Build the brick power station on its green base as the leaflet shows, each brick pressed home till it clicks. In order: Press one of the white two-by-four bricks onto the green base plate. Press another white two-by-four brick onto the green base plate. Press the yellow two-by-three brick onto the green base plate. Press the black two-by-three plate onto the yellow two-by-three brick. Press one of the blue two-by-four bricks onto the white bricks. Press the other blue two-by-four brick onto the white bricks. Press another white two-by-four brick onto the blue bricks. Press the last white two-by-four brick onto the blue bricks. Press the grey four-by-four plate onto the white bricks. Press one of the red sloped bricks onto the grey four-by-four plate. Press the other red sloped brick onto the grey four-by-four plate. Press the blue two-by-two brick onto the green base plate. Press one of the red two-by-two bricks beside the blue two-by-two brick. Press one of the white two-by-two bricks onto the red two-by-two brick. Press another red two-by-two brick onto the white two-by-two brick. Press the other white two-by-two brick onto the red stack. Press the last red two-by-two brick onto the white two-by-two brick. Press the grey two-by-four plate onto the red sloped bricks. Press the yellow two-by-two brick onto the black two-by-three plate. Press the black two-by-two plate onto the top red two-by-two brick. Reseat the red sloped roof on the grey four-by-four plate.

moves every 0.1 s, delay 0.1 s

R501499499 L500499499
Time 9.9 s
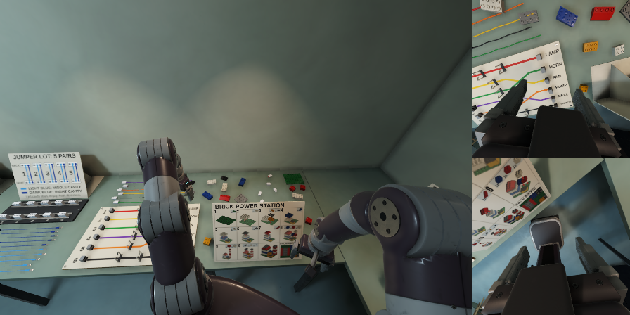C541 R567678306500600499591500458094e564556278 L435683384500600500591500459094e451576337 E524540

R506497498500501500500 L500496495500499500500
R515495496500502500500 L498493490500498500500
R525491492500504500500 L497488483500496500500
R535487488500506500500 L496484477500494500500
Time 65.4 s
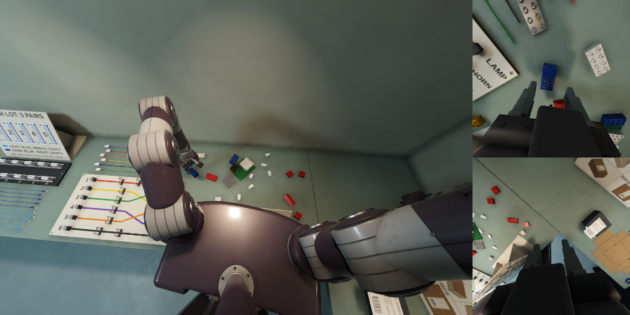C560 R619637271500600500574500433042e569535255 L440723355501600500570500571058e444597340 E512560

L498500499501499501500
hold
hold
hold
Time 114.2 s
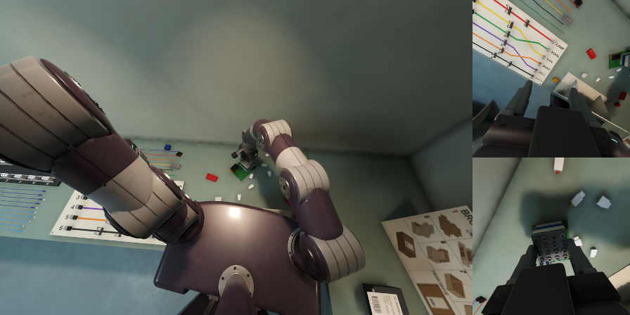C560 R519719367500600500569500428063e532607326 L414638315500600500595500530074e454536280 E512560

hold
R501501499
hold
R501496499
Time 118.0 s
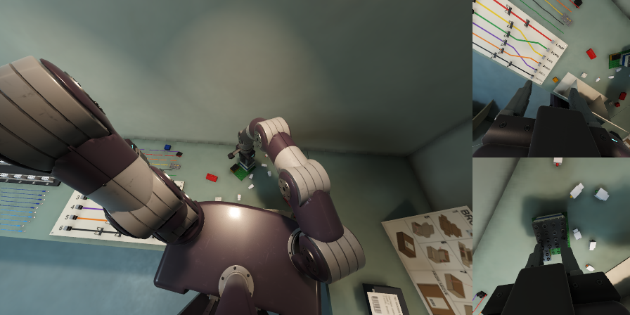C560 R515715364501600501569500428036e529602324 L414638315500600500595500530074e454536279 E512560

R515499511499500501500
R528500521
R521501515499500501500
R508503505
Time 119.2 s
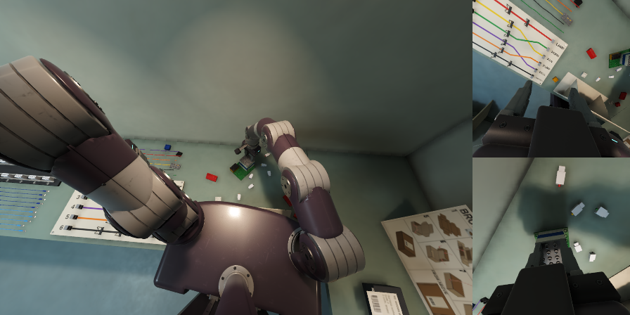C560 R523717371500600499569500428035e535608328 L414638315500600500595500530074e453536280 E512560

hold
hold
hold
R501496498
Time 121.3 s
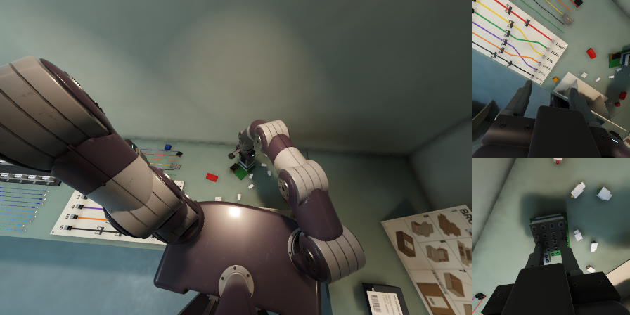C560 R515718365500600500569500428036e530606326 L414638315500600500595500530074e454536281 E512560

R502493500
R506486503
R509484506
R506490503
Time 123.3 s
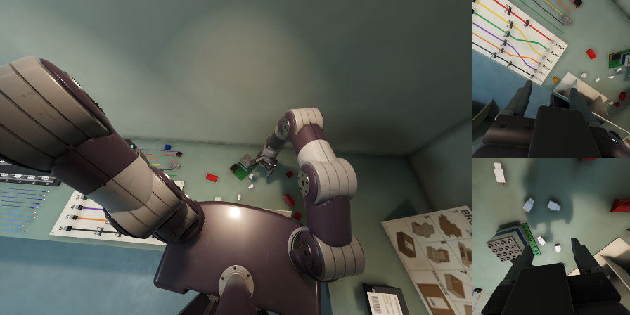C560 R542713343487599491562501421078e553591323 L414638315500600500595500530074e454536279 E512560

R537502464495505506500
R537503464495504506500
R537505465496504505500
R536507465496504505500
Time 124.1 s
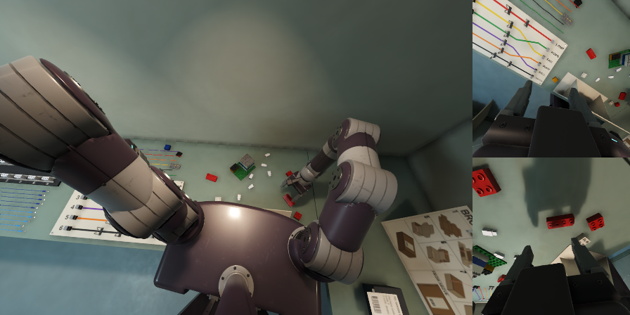C560 R570718316470594483551501414078e584596315 L414638315500600500595500530074e453536280 E512560

R507511493
R502506498
hold
hold
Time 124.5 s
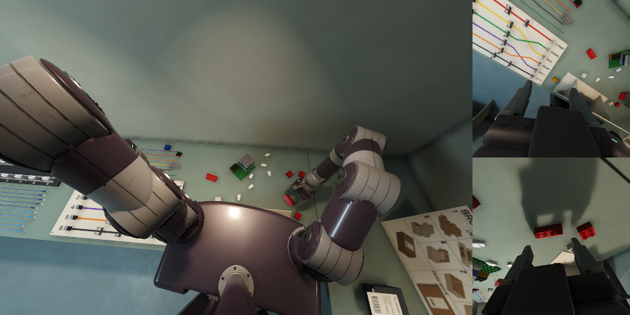C560 R574723312468593482550500413078e589601314 L414638315500600500595500530074e453536279 E512560

hold
hold
R500508500
R499517500500499500500
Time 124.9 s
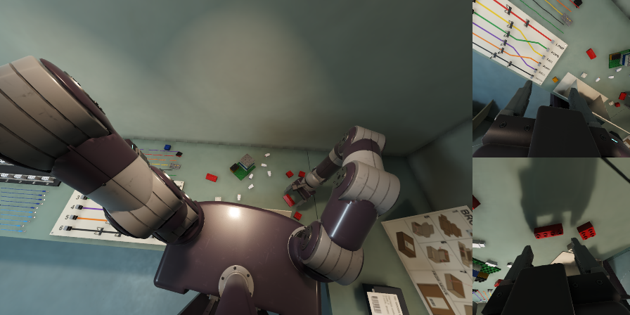C560 R574724312468593482550500413078e589601314 L414638315500600500595500530074e453536280 E512560

R499520500
R500518500
R500512500
R500507500
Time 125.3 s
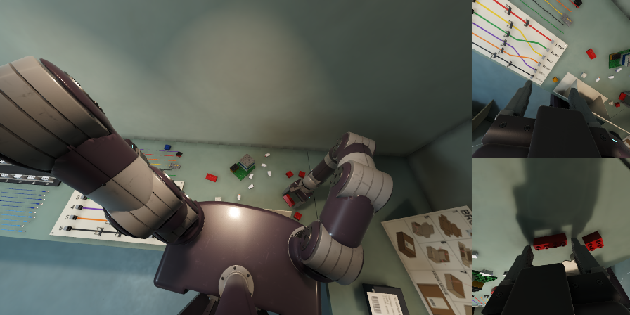C560 R574732312468593481550500414078e589610315 L414638315500600500595500530074e453536279 E512560

hold
R500500499
hold
hold
R500499499500500500460
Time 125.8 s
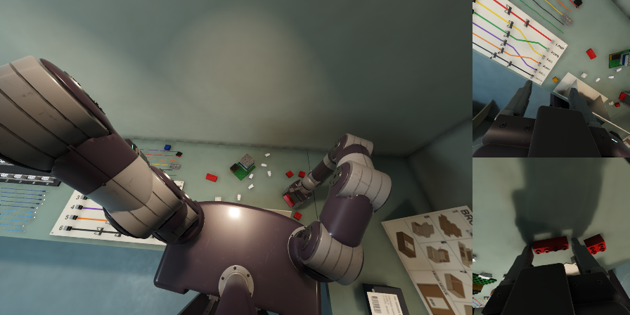C560 R574733313468593481550500414078e589611315 L414638315500600500595500530074e453536280 E512560

R500499499500500500460
R500499499500500500460
R500500499500500500490
R500498500500500500490
R499489500500499500490
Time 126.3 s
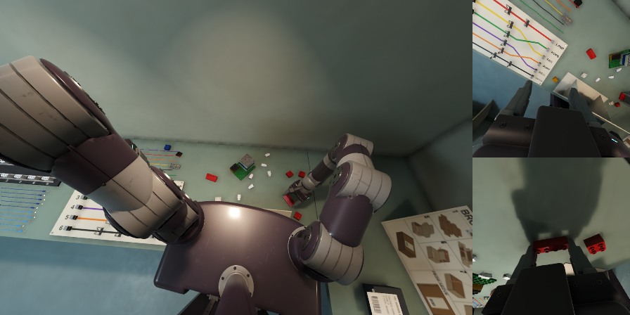C560 R574733313468593481550500414062e589611315 L414638315500600500595500530074e453536280 E512560

R497480501500495500500
R492474506500486500500
R487472510500476500500
R484476513499471500500
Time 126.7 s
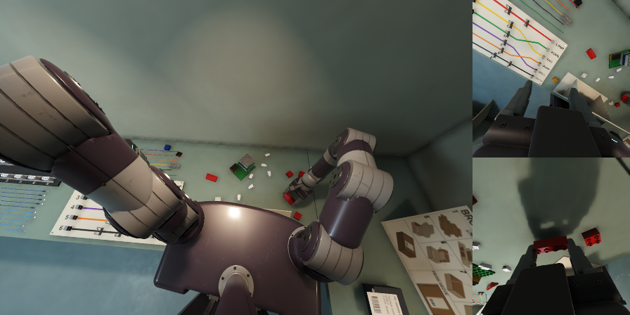C560 R572726314470593478559500419062e585604317 L414638315500600500595500530074e453536280 E512560

R484482514499469500500
R484486516500468500500
R484489516500469500500
R484491516500469500500
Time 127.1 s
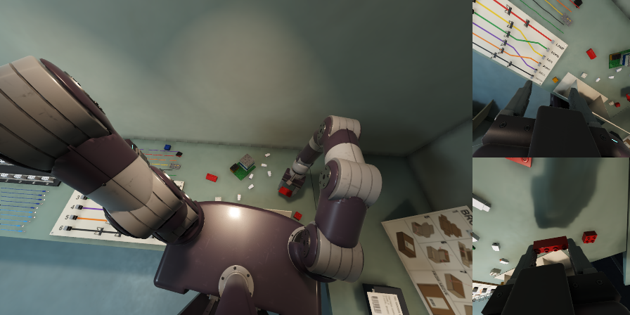C560 R565717321486593466592500460062e568596322 L414638315500600500595500530074e453536279 E512560

R485492516500468500500
R485493516500469500500
R484495516500469500500
R485496517500469500500
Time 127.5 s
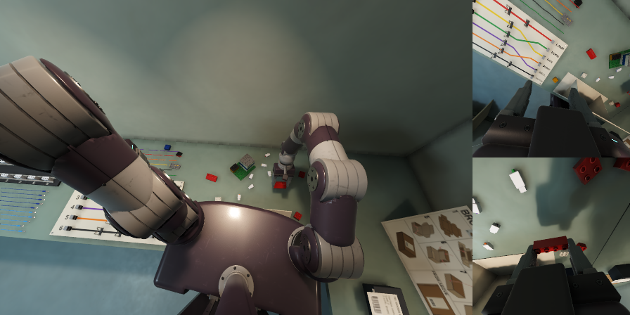C560 R558714329503593463600500507062e555596324 L414638315500600500595500530074e454536279 E512560

R485495517500469500500
R484496517500469500500
R484497518500469500500
R485497518500469500500
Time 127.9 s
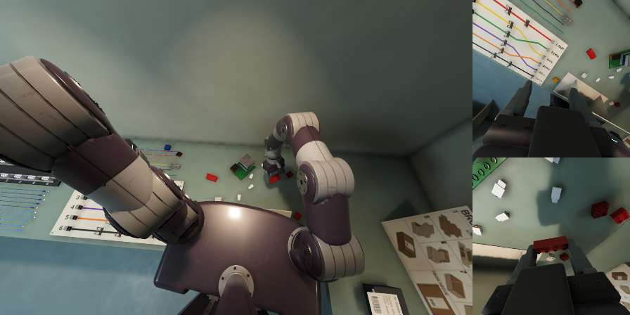C560 R551712337520593468585500553062e543597324 L414639315500600500595500530074e454536279 E512560

R484496519501469500500
R484497519501469500500
R484498518501469500500
R483498519501468500500
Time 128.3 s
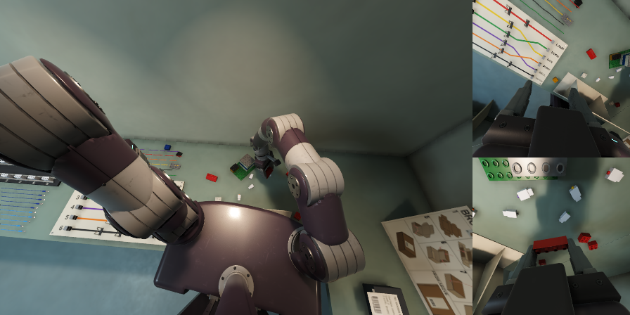C560 R544711346532593481550500587062e534598323 L414639315500600500595500530074e454536279 E512560

R483498519501468500500
R483498519500469500500
R482499519500469500500
R482499519501469500500
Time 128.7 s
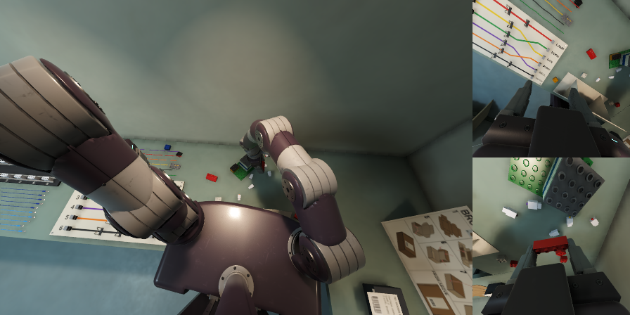C560 R536711355537593498503501600062e528599321 L414639315500600500595500530074e454536279 E512560

R482499519501469500500
R481499519501469500500
R481500519501470500500
R483501517500473500500
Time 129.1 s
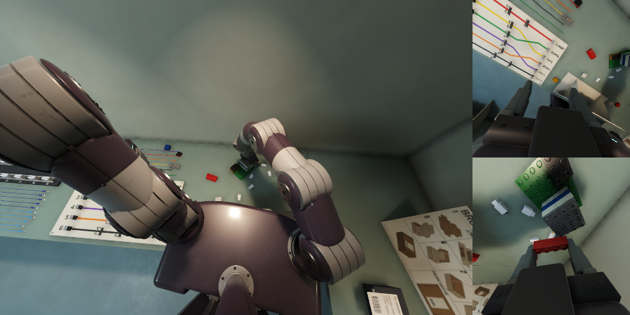C560 R529711363535593514462500592062e524599320 L414639315500600500595500530074e454536279 E512560

R486502514500477501500
R491505508501485501500
R496506503501493501500
R499504500
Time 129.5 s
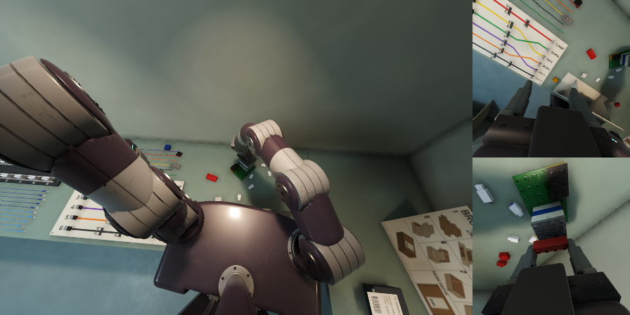C560 R522713369528593525433500574062e523601320 L414639315500600500595500530074e454536279 E512560

R501501499500499500500
hold
hold
hold
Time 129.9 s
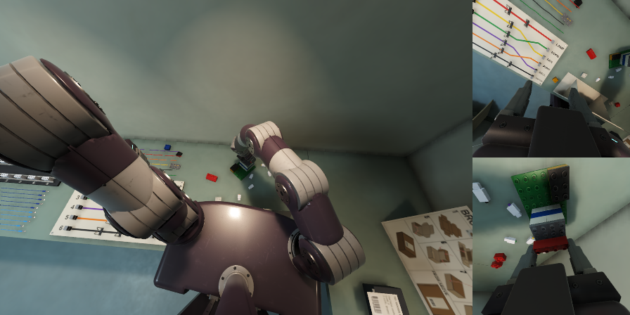C560 R522714369527593526431500572062e523602320 L414639315500600500595500530074e454536279 E512560

hold
hold
R501498499
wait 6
R502500500
R502500501
R501500500
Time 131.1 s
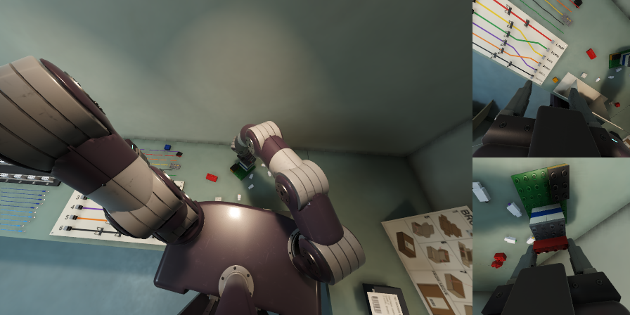C560 R522714370527593526431500572062e523603320 L414639315500600500595500530074e454536279 E512560

R501501499
R501502499
R501503499
R500503499
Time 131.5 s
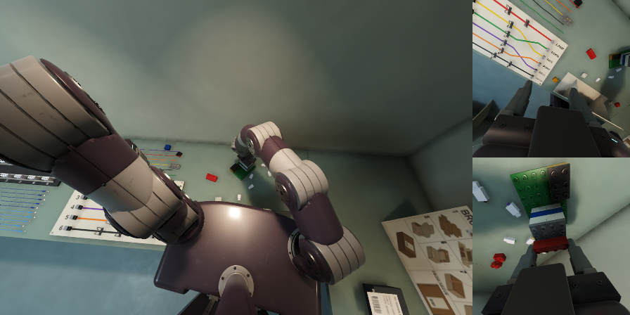C560 R522715370527593526431500572062e523604320 L414639315500600500595500530074e454536279 E512560

R500503499
hold
hold
hold
R501499499
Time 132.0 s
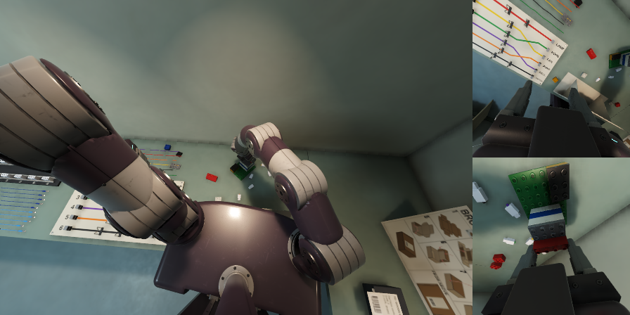C560 R522715370527593526431500573062e523604320 L414639315500600500595500530074e454536280 E512560

R501496499
hold
hold
hold
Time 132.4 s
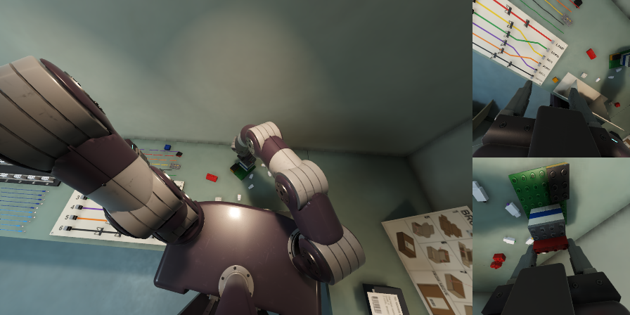C560 R522715370527593526431500572062e523603320 L414638315500600500595500530074e454536279 E512560

hold
R500499500500501500500
R500500500
R501501499
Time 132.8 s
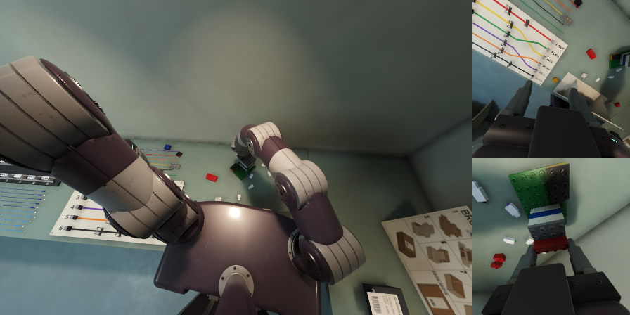C560 R522715370527593525432500573062e523604320 L414638315500600500595500530074e454536279 E512560

R501502498
R501503498
R501503498
hold
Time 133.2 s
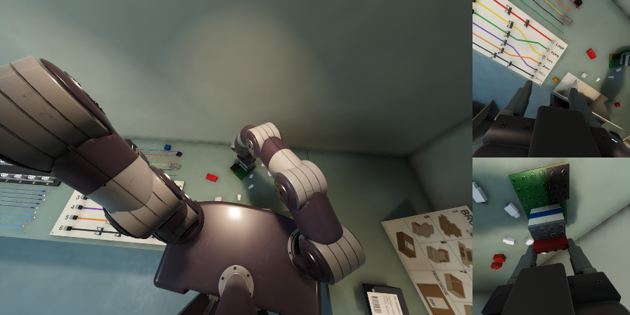C560 R522715370527593526432500573062e523604321 L414638315500600500595500530074e454536280 E512560

hold
hold
R501508498
R501512498
R501514498
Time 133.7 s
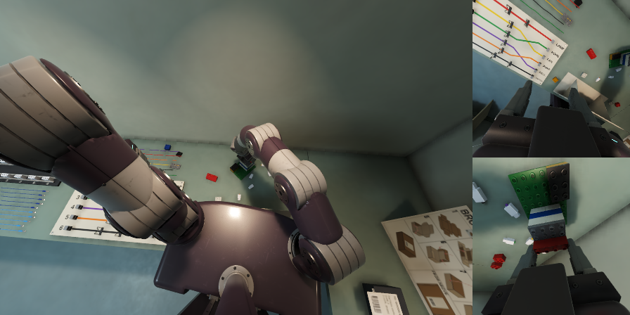C560 R522716371528592526432500573062e523606321 L414638315500600500595500530074e454536280 E512560

R501515498
R501515498
R501514498
R501508498
R501503498
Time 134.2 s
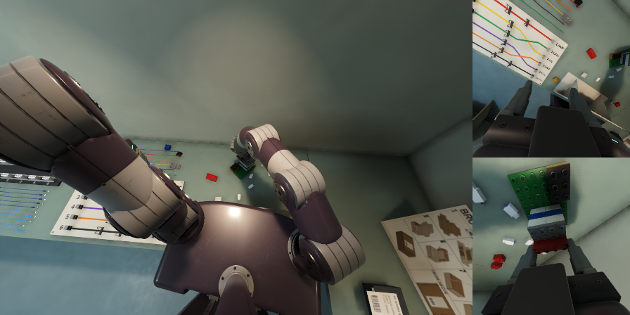C560 R522716371528592526432500573062e522606322 L414639315500600500595500530074e453536281 E512560

R501502498
hold
hold
hold
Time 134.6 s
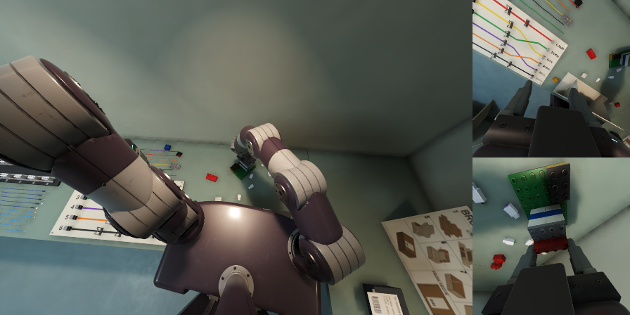C560 R522716370528592526432500573062e523605320 L414638315500600500595500530074e454536279 E512560

R501501498500500501512 L501499499500500500504
hold
R501502498
hold
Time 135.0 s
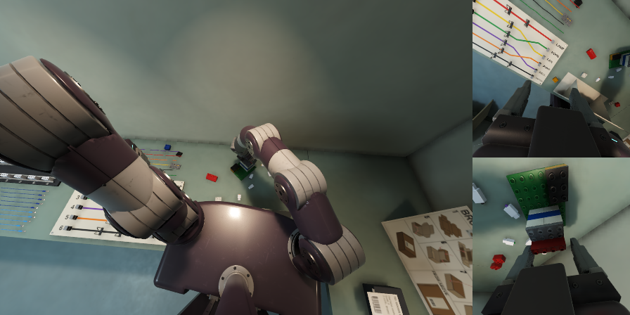C560 R522717370528593526432500573074e523605320 L414638315500600500595500530078e454536279 E512560

R501497499 L502499499
R501488499 L509499503500503500500
R501478498 L518501509499507500500
R507468492499505501500 L527507514498509500500e500499508
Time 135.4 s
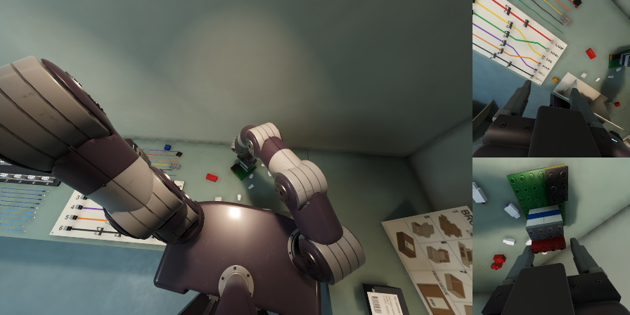C560 R522715370527593526432500573074e523603320 L416638316500600499596500529078e455536279 E512560

R514460485498511501500 L533514517498511499500e498501514
R521458479498517502500e505477495 L534522518499512499500e496503521
R526460474498522502500e515458490 L533529517499512499500e496503513
R529461470499524503500e508473497 L531532517499511499500e495511533
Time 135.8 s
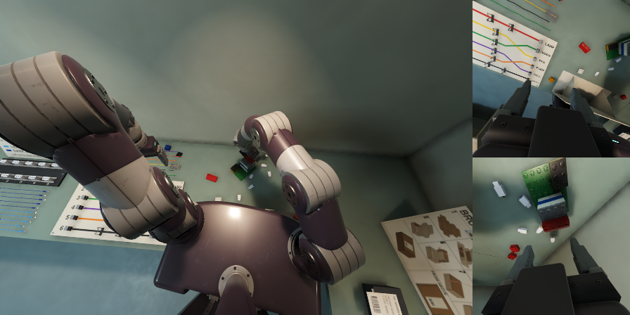C560 R529697363530594519447500585074e528583316 L430647324500600495599501511078e454538288 E512560

R531463468498525503500e520460488 L530534516499510499500e495505523
R531464467498526504500e512477493 L528536515499510499500e499516541
R532466465498528503500e523466484 L527538515499510499500e498509528
R532467466499528504500 L526539514499509500500
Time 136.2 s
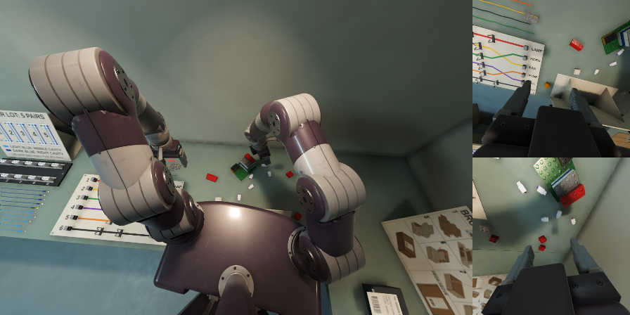C560 R541682350530595506483499598074e537567309 L443663332499600492600500495078e454546305 E512560

R533469465499529504500 L524540513499508500500
R533470465499530503500 L523540512500508499500
R533472464499529503500 L522541512500507499500
R533473464500530503500 L520542511500507500500
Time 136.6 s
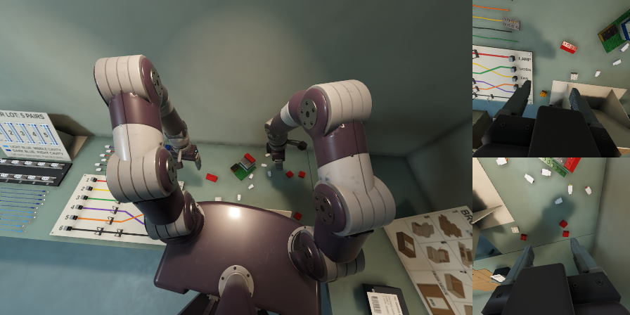C560 R555668335524597495526499597074e549553298 L453680337498599490598500482078e458559321 E512560

R534474464501531503500 L519543510500507500500
R535475463501531503500 L518544510501507500500
R534476463501531503500 L517544509501506500500
R534477463502531503500 L516544508500505500500
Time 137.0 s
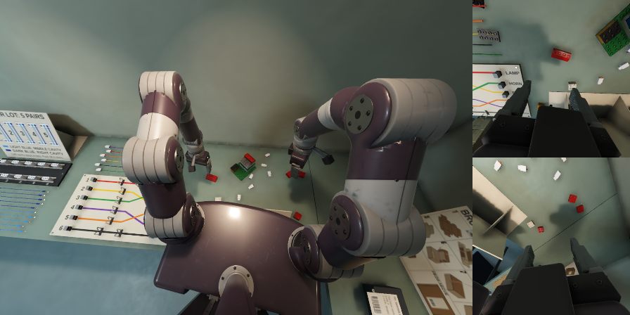C560 R568658322516598489562499579074e557545287 L460697342497599489596500473078e462572331 E512560

R535477463502532502500 L514544507500505500500
R535479463502532501500 L510541506501504500500
R535480463502532501500e504496483 L507535504501503499500e507534515
R535481463502533501500e504492472 L504525502
